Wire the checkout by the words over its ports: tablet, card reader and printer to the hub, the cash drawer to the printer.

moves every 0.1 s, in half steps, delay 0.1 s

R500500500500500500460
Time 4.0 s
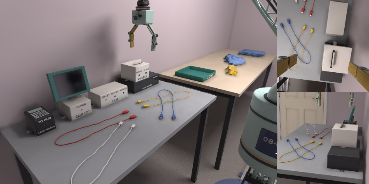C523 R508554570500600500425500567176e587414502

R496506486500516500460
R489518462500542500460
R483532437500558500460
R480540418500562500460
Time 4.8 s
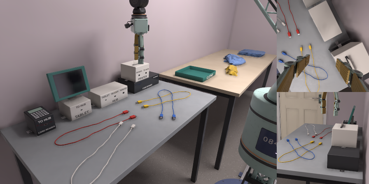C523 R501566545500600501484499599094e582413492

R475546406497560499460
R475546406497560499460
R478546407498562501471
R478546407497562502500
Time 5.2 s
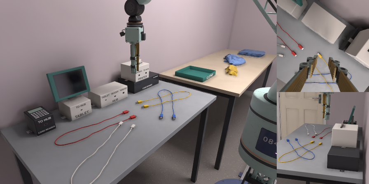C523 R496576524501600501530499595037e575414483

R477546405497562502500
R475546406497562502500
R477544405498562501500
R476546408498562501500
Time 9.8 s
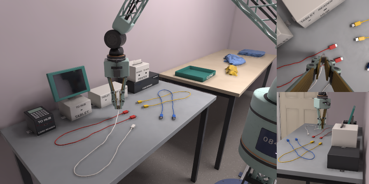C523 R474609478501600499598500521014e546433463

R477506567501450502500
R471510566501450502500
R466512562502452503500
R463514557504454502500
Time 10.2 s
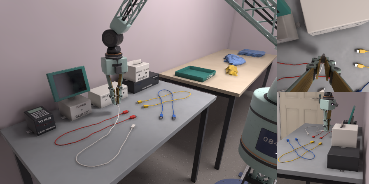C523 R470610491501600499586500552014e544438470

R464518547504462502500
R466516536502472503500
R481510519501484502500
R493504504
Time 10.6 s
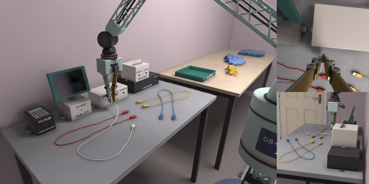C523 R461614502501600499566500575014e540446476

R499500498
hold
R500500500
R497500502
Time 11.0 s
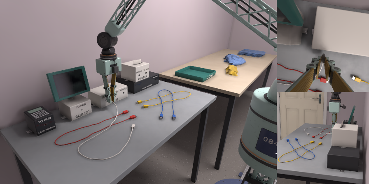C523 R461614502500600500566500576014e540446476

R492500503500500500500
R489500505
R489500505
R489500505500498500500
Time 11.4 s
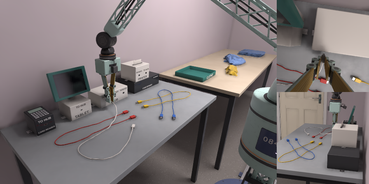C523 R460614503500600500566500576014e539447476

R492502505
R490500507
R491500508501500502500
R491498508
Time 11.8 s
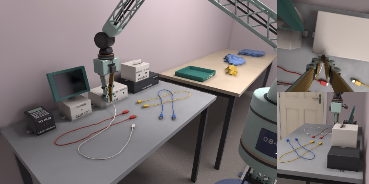C523 R457614504500600500565500576014e538448477

R491500508
R489500509
R486500511
R486500511
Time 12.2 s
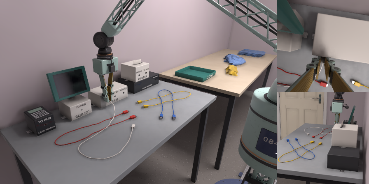C523 R456614505501600500565500576014e537449478

R486500511
R488500510
R492500505
R495500503
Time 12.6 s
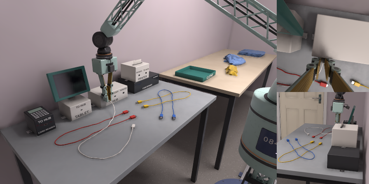C523 R456614505502600499565500576014e537450478

R500500500
R500500500
hold
hold
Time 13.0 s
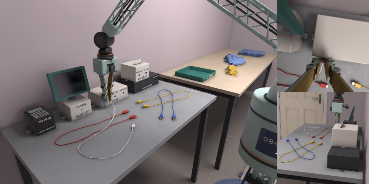C523 R456614505500600500565500576014e538449478

R500500500500500500515
hold
hold
hold
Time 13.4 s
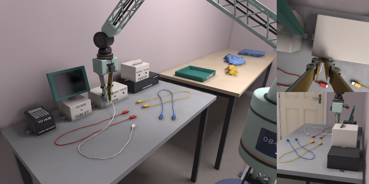C523 R456614505500600500565500576015e538449478

hold
hold
R502496496
R515482483
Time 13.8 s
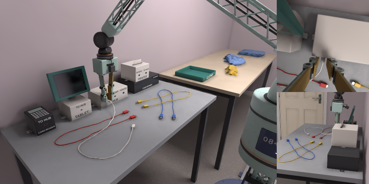C523 R456614505500600500565500576029e538449478

R532470465500502500500
R547470441500512500500
R556480425500522500500
R561490418499536498500
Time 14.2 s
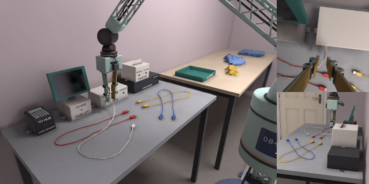C523 R463609496499600500569501572029e542441473

R560496416499546498500
R558504417498548497500
R559504414498548497500
R560506416498550497500
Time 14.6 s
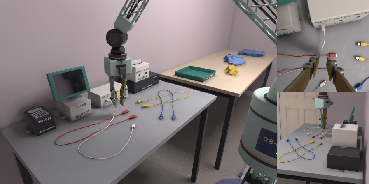C523 R478609475498600501591501541029e549429459

R560510416498548497500
R558514417498548497500
R555518419496548498500
R546522432496548498500
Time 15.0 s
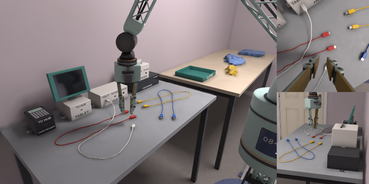C523 R491611457498600501600501506029e551425449

R536522448496544498500
R518514472498526497500
R505504492498508497500
hold
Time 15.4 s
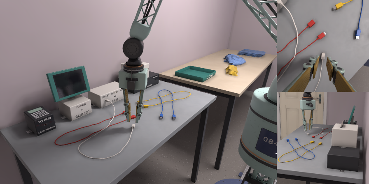C523 R496614450499600501599501484029e550425444

hold
hold
R500504500
R498522501
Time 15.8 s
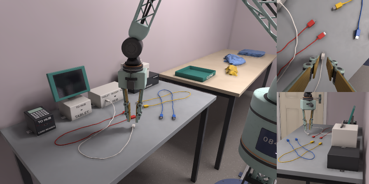C523 R495614450500600500599500485029e550425445

R497542499
R497548499
R500538500
R500520500
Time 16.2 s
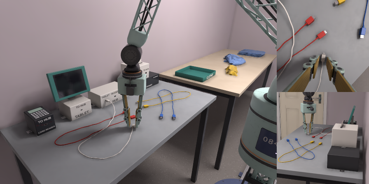C523 R495623450501600500599499485029e545431445

R500508500
hold
R500498500500502500471
hold
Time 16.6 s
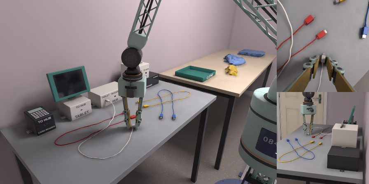C523 R495624450500600500599500485029e544432445

hold
hold
hold
hold
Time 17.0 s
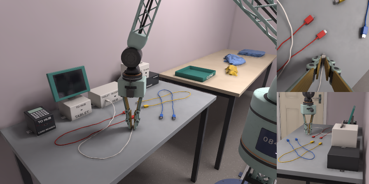C523 R495624450500600500599500484014e544432445

R498496501500498500500
R496474500500496500500
R488450503500490500500
R464438507500478500500
R437446512500466500500
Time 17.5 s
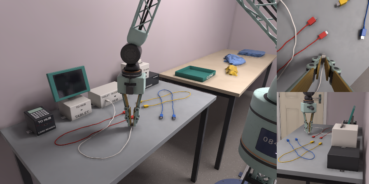C523 R494619450500600500599500488014e547429445

R415462517499462498500
R408478519500460500500
R403494520499460503500
R402500518500460504500
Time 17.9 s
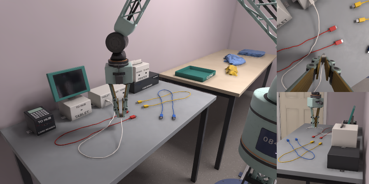C523 R478610454502600500599498515014e546430447

R402504521500462504500
R403504523500462504500
R404508529500460504500
R406512532500460504500
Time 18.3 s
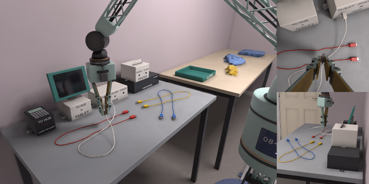C523 R457609458502600500590498543014e537440449

R412516538500462504500
R420518542500462504500
R437520539502468506500
R456518531502478506500
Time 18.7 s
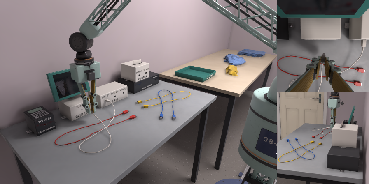C523 R436612467502600500571499570014e527457455

R479510519502488506500
R493506507
hold
hold
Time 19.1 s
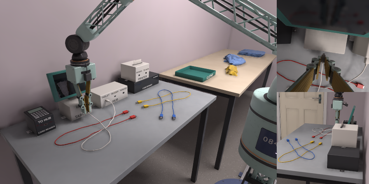C523 R432614470500600500566500576014e526459456

R500500500
R497500502
R492500505
R490502507
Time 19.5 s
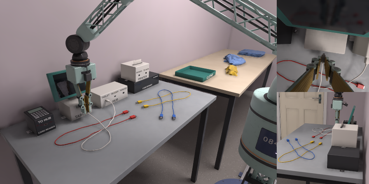C523 R432614470500600500566500575014e526459456

R490500507
R490500507
R492500505
R491500508
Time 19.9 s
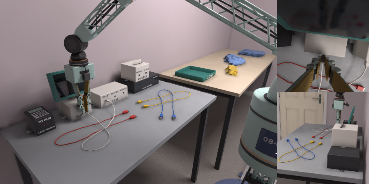C523 R430614472500600500566500575014e525461457

R489500509
R488500510
R486500511499500503500
R484502513
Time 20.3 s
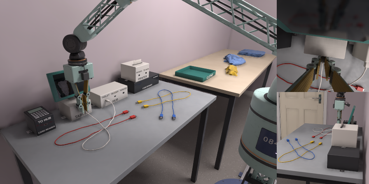C523 R429614473501600499566500575014e524464458

R484502513
R489502509
R492502505
R497502502
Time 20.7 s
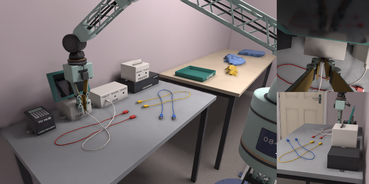C523 R428614473501600498566501575014e524464458

R500502500
R502500499
hold
hold
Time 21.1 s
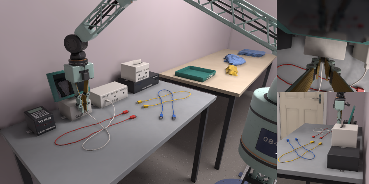C523 R428614473499600499566501575014e525462458

R501500502502500499519
hold
hold
hold
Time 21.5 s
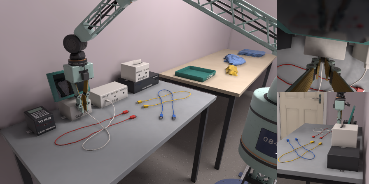C523 R428614473500600500566500576018e524462457

hold
hold
R505496497
R519482492
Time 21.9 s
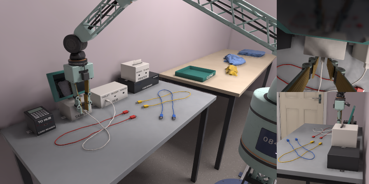C523 R428614473500600500566500575033e524462457

R535470492500504500500
R548472500500516500500
R556484509499530498500
R561490513499546498500
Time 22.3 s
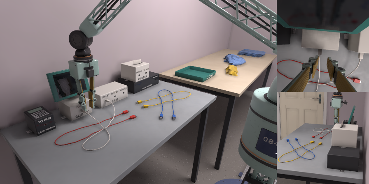C523 R436610473499600500572501570033e529454457

R560492516499556498500
R559498517499560498500
R558502520500562496500
R558502520500562496500
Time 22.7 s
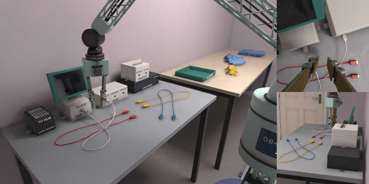C523 R451609477498600500596501528033e537443460

R558504520501560497500
R559506521499560498500
R559506521499560498500
R559506521500560496500
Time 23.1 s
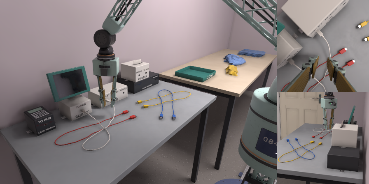C523 R462609480498600500599502488033e541439462

R557508518500560496500
R555512519501560497500
R556514521501560497500
R552518518499560498500
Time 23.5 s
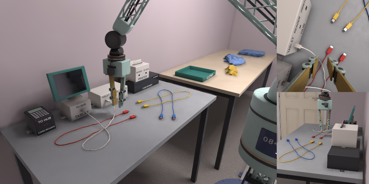C523 R476612485499600500580501441033e546434466

R546518516499552498500
R527510509501530497500
R507504503
hold
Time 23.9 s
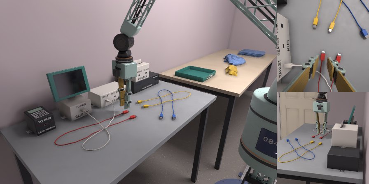C523 R482615487499600500563500422033e548433469

hold
R498520501500500500500
R497542502500502500500
R498550501
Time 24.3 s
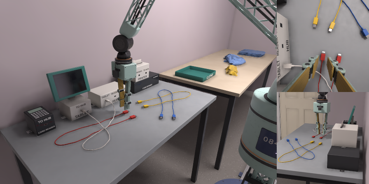C523 R482617488500600500563500422033e547434469

R500538500500500500467
R500518500
hold
hold
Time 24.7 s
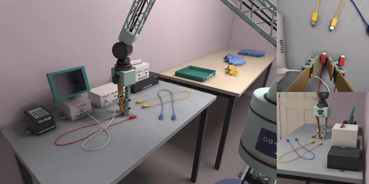C523 R482624488500600500563500422028e542440470

R500500500
hold
R500498500
R500484500500496500500
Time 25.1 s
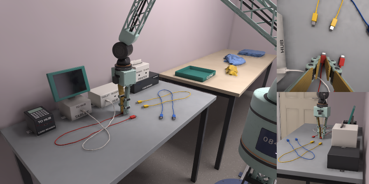C523 R482624488500600500563500422018e542440470

R501470502500488500500
R500462504500470500500
R498464508500454500500
R497466514499448498500
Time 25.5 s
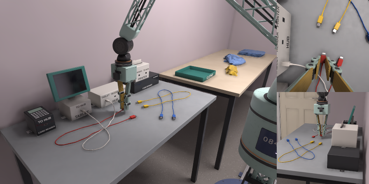C523 R482618488499600500575501433018e545436470

R499470520499448498500
R499478527500448500500
R498482530500448500500
R497488535502448499500
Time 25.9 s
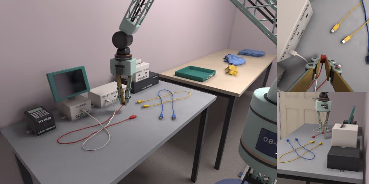C523 R481611494500600499596500472018e549433472

R495494537502448499500
R495498537500448500500
R493500538501448502500
R493502538501448502500
